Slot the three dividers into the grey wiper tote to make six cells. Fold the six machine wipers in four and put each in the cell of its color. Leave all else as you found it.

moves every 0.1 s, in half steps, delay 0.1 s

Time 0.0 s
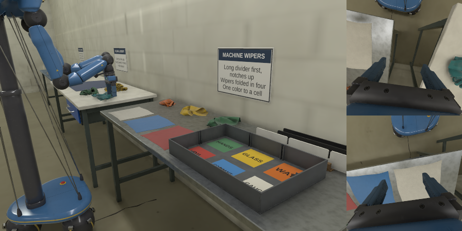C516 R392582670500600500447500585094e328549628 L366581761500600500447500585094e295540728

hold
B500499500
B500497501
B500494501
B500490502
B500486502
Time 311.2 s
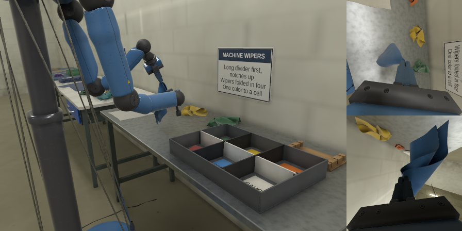C516 R490574604482517597410538477003e451549486 L479551610530583547588457519002e398549567

hold
hold
hold
hold
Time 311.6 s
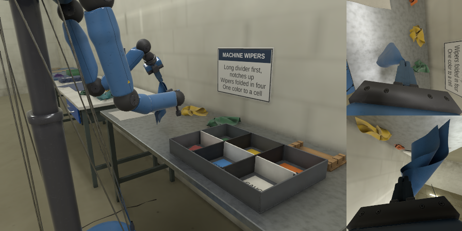C516 R490574604482517597410538477003e451549486 L479551610530583547588457519002e398549567

hold
hold
R499496493496502498500 L500498497497502497500
R501492486493504495500 L499496493493502495500
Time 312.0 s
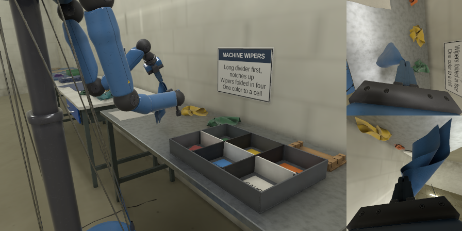C516 R490574604483518597410538477003e451549486 L479551610531583546588457519002e398549567

R502486480491504492500 L498492488492502493500
R503482475487506490500 L499490483491504492500
R505478468483508485500 L499490480488504489500
R507476461482508484500 L499488480484504487500
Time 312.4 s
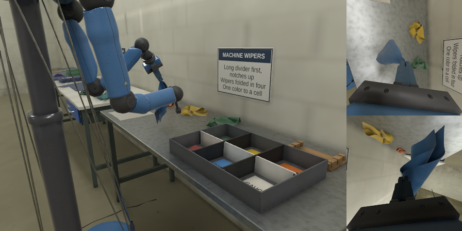C516 R491571599488527595412542477003e447550480 L479550607536584540586453519002e397549567

R507472458481510482500 L500488477483504485500
R506472459478510482500 L501490476483506485500
R504472461479510484500 L501490479484506487500
R506472459479510484500 L501490479484504487500
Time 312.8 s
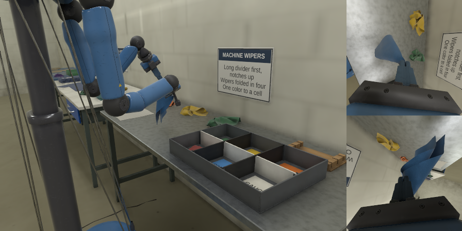C516 R493565590500543590417550476003e442551475 L479548602546584528582447522002e394550567

R506470459478510482500 L501490476485504484500
R506470459479508481500 L501492476485506484500
R504470461481508482500 L501492476484506487500
R504468461479510484500 L504492476484504487500
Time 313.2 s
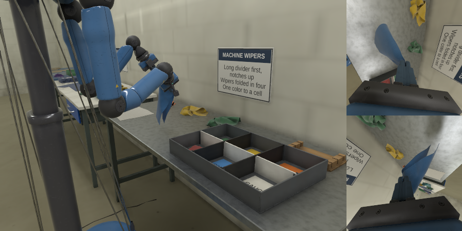C516 R494559581513556582422557473003e440551472 L479546597556581516577442526002e390550566

R503470462478510482500 L504494476483504485500
R504470463478510482500 L503494475483504485500
R504470463479510484500 L504492473484506487500
R504468463479508484500 L504492473486506486500
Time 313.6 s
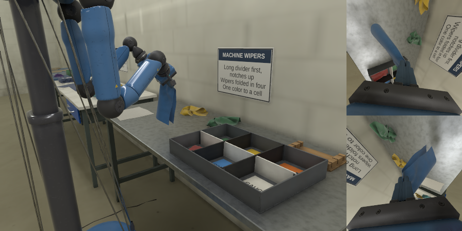C516 R495552572527566570428562469003e440551472 L480544591565576504572438531002e386551564

R502468465478508482500 L504494473485504484500
R502470465479510484500 L504492473483504485500
R500474469483510485500 L504492476486504489500
R501480476486506489500 L504494479490504490500
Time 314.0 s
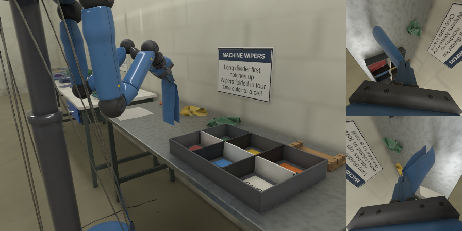C516 R495545564540572557433565464003e441551475 L481543585572569493566434537002e381551562

R502484483488504492500 L503496485491502492500
R500488487491504492500 L502498490493502495500
L501498494
hold
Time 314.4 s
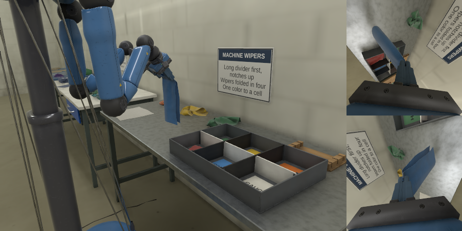C516 R495542560547573549436567461003e441551476 L482542582575565487564434539002e379551561

R502500499 L500500500
hold
hold
hold
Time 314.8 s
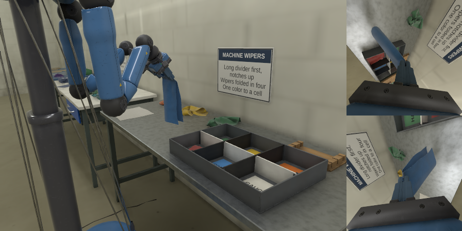C516 R495542560547573549436567461003e441551476 L482542582575565487564434539002e379551561

hold
hold
hold
hold
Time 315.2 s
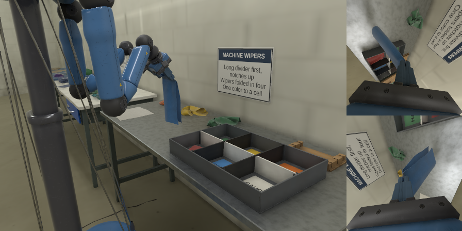C516 R495542560547573549436567461003e441551476 L482542582575565487564434539002e379551561

hold
hold
hold
hold
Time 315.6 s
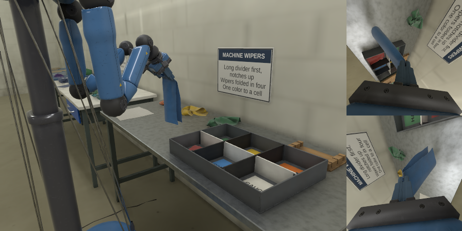C516 R495542560547573549436567461003e441551476 L482542582575565487564434539002e379551561

hold
hold
hold
B499497500
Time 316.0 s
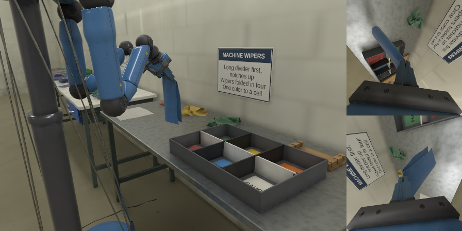C516 R495542560547573549436567461003e441551476 L482542582575565487564434539002e379551561

B497492500
B495486500
B494481500
B493476500
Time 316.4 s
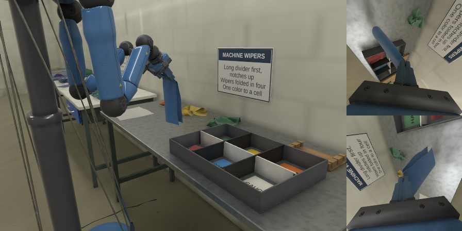C516 R496542557547573549436567461003e443551471 L483542579575565487564434539002e381551556

B491472500
B489468500
B488464500
B487461499
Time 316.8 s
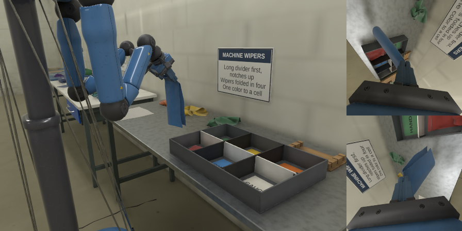C516 R500542543547573549436567461003e446551456 L486542565575565487564434539002e384551541

B487458499
B486456500
B485453500
B484451500
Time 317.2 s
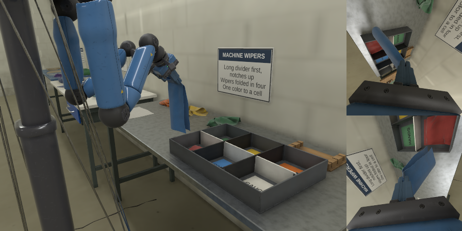C516 R504542523547573549436567461003e451551436 L491542545575565487564434539002e389551521

B484450499
B483450499
B483450500
B484451500
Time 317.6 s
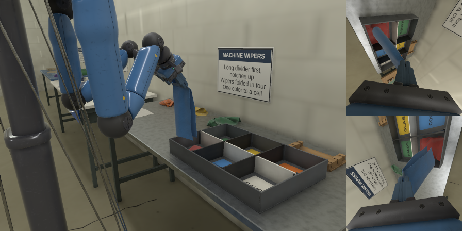C516 R510542500547573549436567462003e456551413 L497542522575565487564434539002e395551498

B485452500
B485453499
B485455500
B486457500
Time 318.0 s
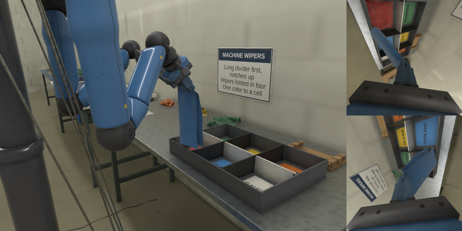C516 R515542478547573549436567462003e461551392 L502542500575565487564434539002e400551477

B487460500
B488464499
B489468499
R498500504 B491472500
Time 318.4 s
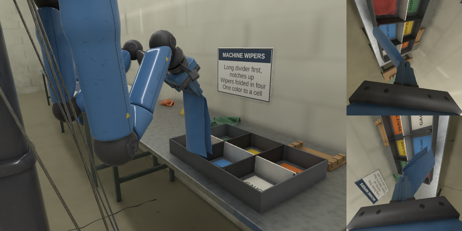C516 R520542460547573549436567462003e465551375 L506542482575565487564434539002e404551460

B492477500
B494481500
B495486500
B497491500
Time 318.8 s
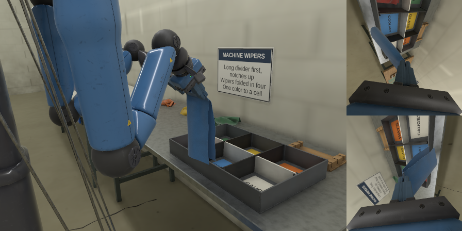C516 R522542450547573549436567462003e467551366 L508542472575565487564434539002e406551451

B499496500
hold
hold
hold
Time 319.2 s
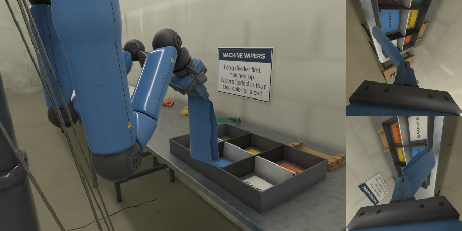C516 R522542448547573549436567462003e468551365 L509542470575565487564434539002e406551450

hold
hold
hold
hold
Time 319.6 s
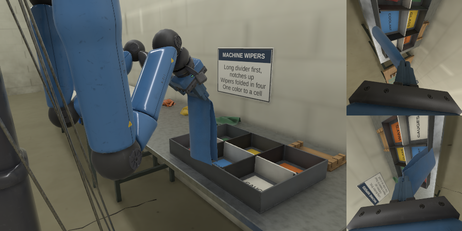C516 R522542449547573549436567462003e468551365 L509542470575565487564434539002e406551450

hold
hold
hold
hold
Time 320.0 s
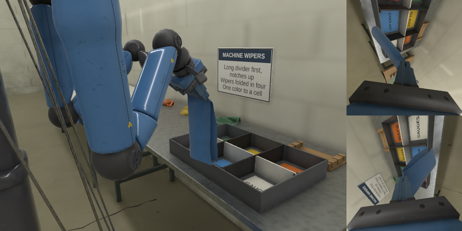C516 R522542449547573549436567462003e468551365 L509542471575565487564434539002e406551450

hold
R500504500 L500504500
R498508501498500501500 L500508503
R498514504498502501500 L500514503498502501500
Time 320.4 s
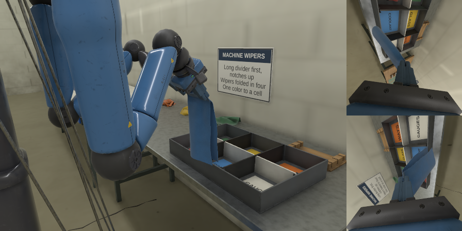C516 R522543449547573549436567462003e468551365 L509543470575565487564434539002e406551450

R498518504498502501500 L501518504498502504500
R499522506498502504500 L502522506498502504500
R502524506498502504500 L503526507498502504500
R508528509497502505500 L508528509498502504500
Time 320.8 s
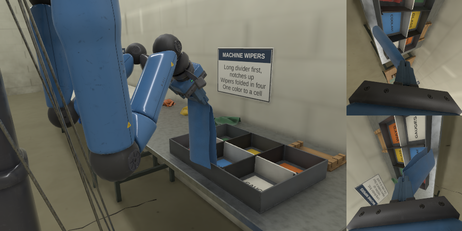C516 R522547450546575547434564462003e467551364 L509547472573566485566436538002e406551450

R512530511497502505500 L513528513498500504500
R517526515497502505500 L518528516497500505500
R521524516497500505500 L522526518498500507500
R527524517497500505500 L527524517498498507500
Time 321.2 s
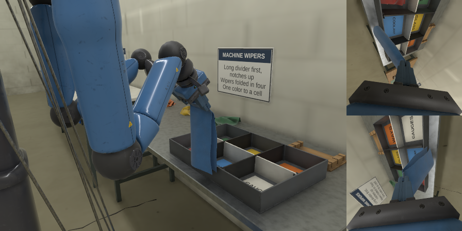C516 R525553452543578545431561461003e469550367 L512553475570569483569439539002e410551452

R528522516497500505500 L527522517498498507500
R527522517497500505500 L527522517498498507500
R527520517497500505500 L527522517498498507500
R527520517495500507500 L527520517498500507500
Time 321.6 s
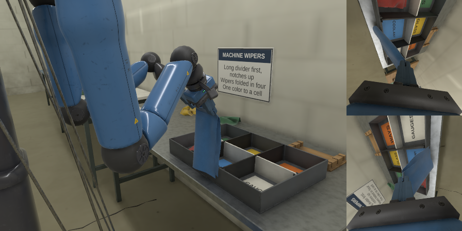C516 R531559456540581542428557459003e473550372 L519559479567572482572444541002e416550455

R527520517497500505500 L527522517499500506500
R528522516497500505500 L527522517499498506500
R528522516497500505500 L527522517497498505500
R527522517497500505500 L527522517497500505500
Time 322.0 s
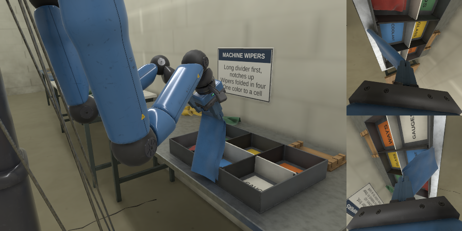C516 R537564460536584540426552458003e477548377 L525564482563575482574448542002e423549459

R525522515497500505500 L527522517498500507500
R527522517497500505500 L527522517498498507500
R527522517497500505500 L525522515498498507500
R525524515497500505500 L525522515499498506500
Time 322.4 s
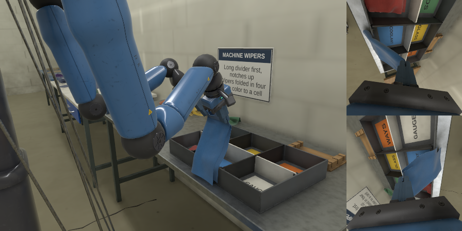C516 R543569464533587538424548457003e481546382 L531569486560578480576452544002e429548462

R524524514497500505500 L525524515499500506500
R524526514497500505500 L523526515498500507500
R524526514495500504500 L523526515497498505500
R521528514495500504500 L523528515498498504500
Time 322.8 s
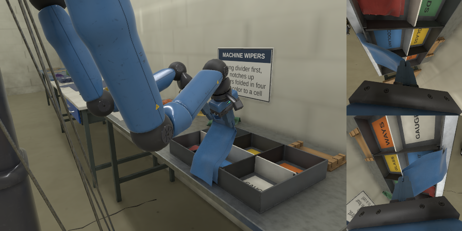C516 R549575467529589535422543455003e486544386 L536574489556580479578457545002e435546466

R523528515498500504500 L523530515499500506500
R523528512497502505500 L523528515499500506500
R523528512497502505500 L521528514498498507500
R520528512497500505500 L520530512498498507500
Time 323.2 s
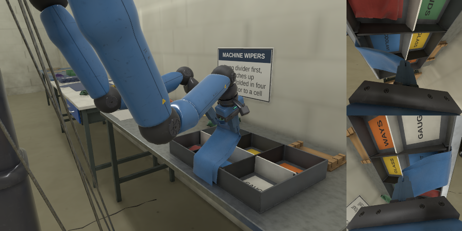C516 R554581470526591532420539455003e490541391 L542581493553582478580461545002e441543469

R517530512497500505500 L520530512499500506500
R517532512497500505500 L517532512499500506500
R519532510497500505500 L517532512498498507500
R519532510497500505500 L516532510498498507500
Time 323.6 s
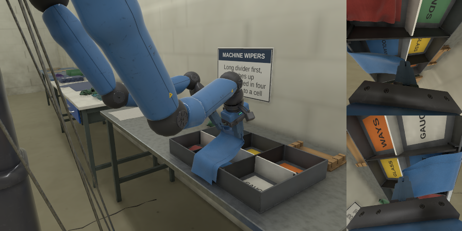C516 R558588473522593530419535454003e494539394 L546587495550584478581464546002e446541471

R519532510498500504500 L517532512499500506500
R519528510497500505500 L519528513499500506500
R520524512495500504500 L521524514499498506500
R525518515497500503500 L524520517499498506500
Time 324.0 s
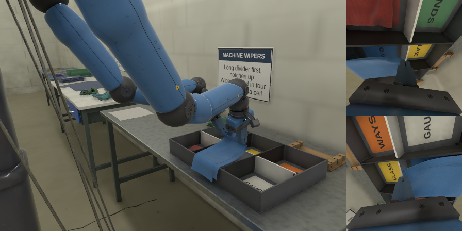C516 R563595476518594528417530453003e500533400 L550595498545586477583469547002e454535475

R527514517497500503500 L527514517499500506500
R527510517 L527510517
R525506515498500501500 L523506515500500503500
R520504512500500503500 L519504513500498503500
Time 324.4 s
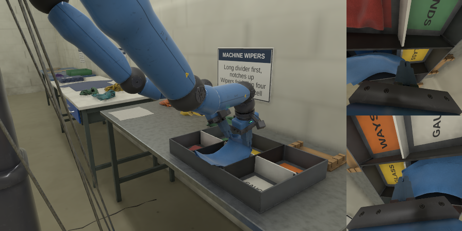C516 R569599480517595526417528452003e507525407 L556599502542587476584472547002e463527480

R516502510 L517502512
R512502506498500501500 L512502508501500502500
R508500504 L507500505
R504498502 L504500502501500502500
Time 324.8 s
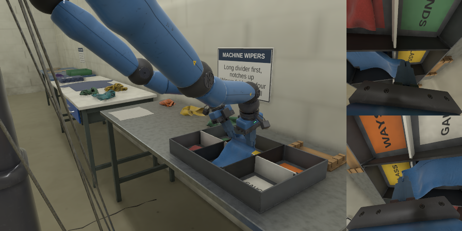C516 R572599482515596525416526452003e512519411 L559599504541588476584474548002e468521483

hold
R500498500
hold
hold
hold
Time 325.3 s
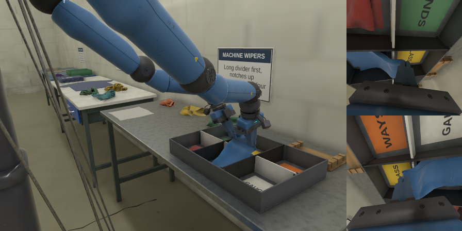C516 R572599482515596525416526452003e512518411 L560599504541588477584474548002e469521483

hold
L498498501
hold
L498500501
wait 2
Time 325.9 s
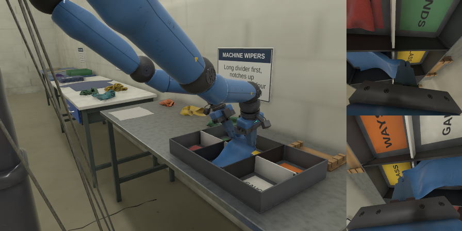C516 R572599482515596525416526452003e512518411 L560599504541588477584474548002e469521483

hold
R498496501 L498496501
R497492503 L497492503502500499500
R495490504500502497500 L495490504
R493488503502502496500 L494488505502500499500
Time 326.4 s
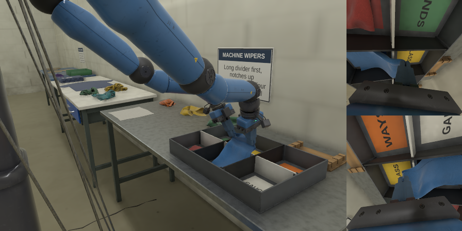C516 R572598483516595525416527453003e511519411 L559598505541588477584473548002e467523482

R493486503 L492484506503500497500
R493484503500500497500 L491486505503500497500
R493486503500500497500 L493486503503498497500
R494488505502500496500 L494486505
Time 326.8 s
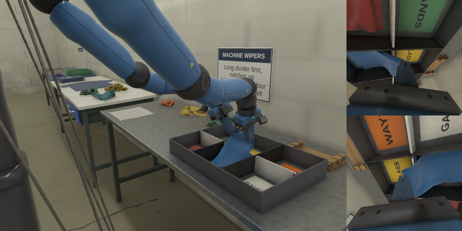C516 R570595484519595526417529453003e508523409 L558595506543588479583470547002e463527481

R495488504 L495488504502500499500
R497492503 L497492503
R498496501 L497498503502500499500
hold
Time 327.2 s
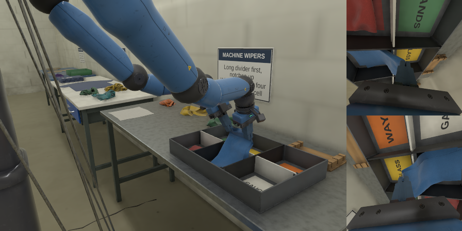C516 R570593484520594527417531453003e507524409 L557593507544587480583469547002e462528481

hold
L500498500
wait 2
R495500494 L495500494501498504500
R490502488498500501500 L488502489502498506500
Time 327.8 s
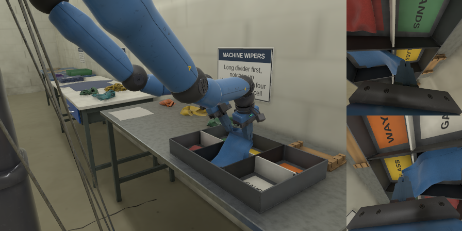C516 R569593484520594527417531453003e507525408 L557593506544588480583469547002e462528480

R485504481495498504500 L482506481501496507500
R480506478494496505500 L477506475502496509500
R477506475494496505500 L474506475502496509500
R477506475495498504500 L474508475502494509500
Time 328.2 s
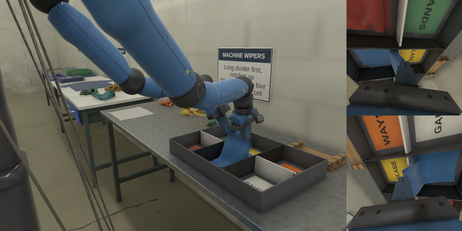C516 R566595480517596524417527451003e504528405 L553594502539590483583473549002e458532476

R477508475495498504500 L475508476502496509500
R478508476 L475510476503498507500
R477510478497500500500 L475510476
R475512476497502500500 L474510477504500505500
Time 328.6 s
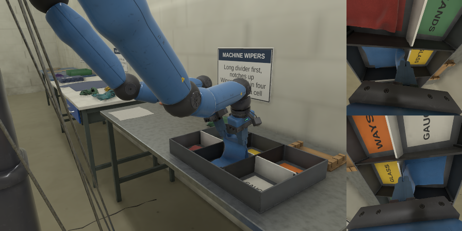C516 R561596476514596522417524449003e501532402 L548596497535592485583477551002e455535473

R477512478496502501500 L475512479504500505500
R477512478 L476514480501498504500
R478516479497500503500 L476516480501498504500
R479518481497500503500 L476518480501500504500
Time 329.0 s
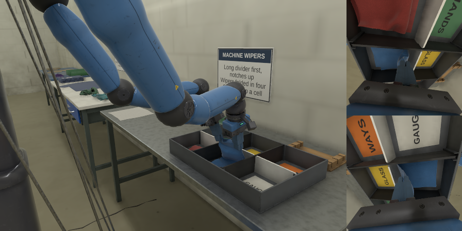C516 R555599470514597520417523449003e496537397 L542599492533594487583478551002e449540468

R479520481497500503500 L478520482501500504500
R478520482497500503500 L479522484501500504500
R479522484497500503500 L480522485499500506500
R480524485497500503500 L479524486499500506500
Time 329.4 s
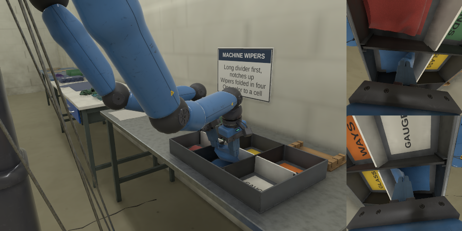C516 R551604466512598518416520449003e493539394 L537604488530595487584481551002e446542466

R480526485497500503500 L479526486498500504500
R481526487498500504500 L480526488498500504500
R484520490498500504500 L484520490
R489514493 L489514493500500503500
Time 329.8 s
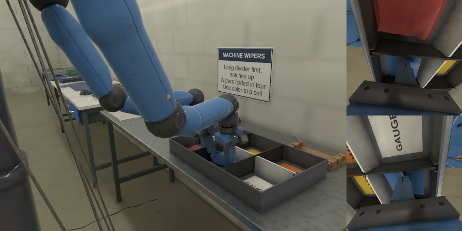C516 R547609464510598516416517449003e491540392 L534609485527595486584484551002e444543465

R495508497 L495506497
hold
hold
hold
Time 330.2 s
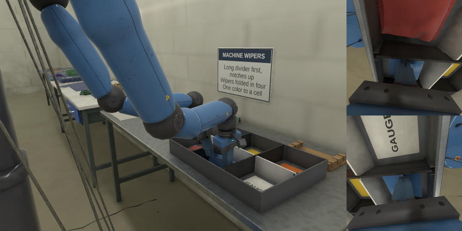C516 R546611463509598516416516449003e491541392 L532611484526596486584485551002e443543465

R500500500 L498502501
R499504498498500501500 L498506501
R499508498 L499510498
R497510497 L499510498
R497510497 L497510500498498501500
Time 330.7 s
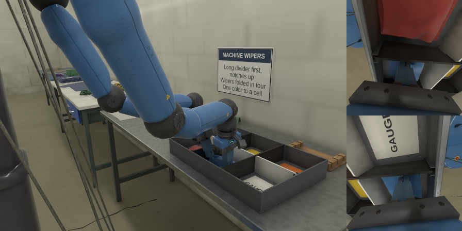C516 R545613463509598515416515448003e491541392 L532613484526596486584485551002e443543465

R497510497498500501500 L497510500
R499510498 L497510500
R499510498 L496512498
R499510498498500501500 L496512498
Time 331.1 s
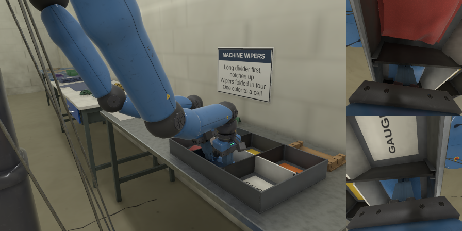C516 R545615462508599515416515448003e491540392 L532615484526595485584485552002e443543465

R497510497 L497510500
R499508498 L500508500
R499506498 L500506500
L497502500500500503500
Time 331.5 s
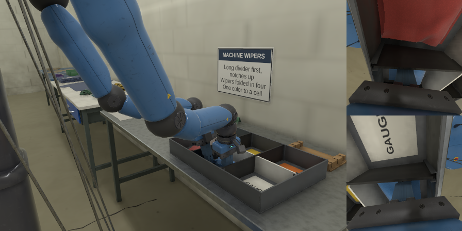C516 R544617462507599515416514448003e492540393 L531617484526595485584485552002e443543465

hold
hold
R502500499500500500514 L500500500500500500515
hold
hold
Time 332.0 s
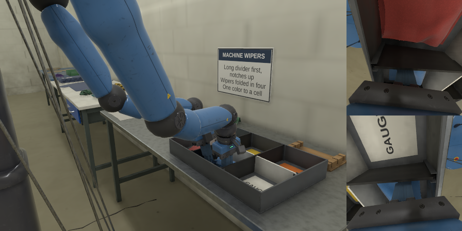C516 R545617462507599515416514448003e492540393 L531617484525596485584486552004e444543465

L500500500
hold
R498498501
hold
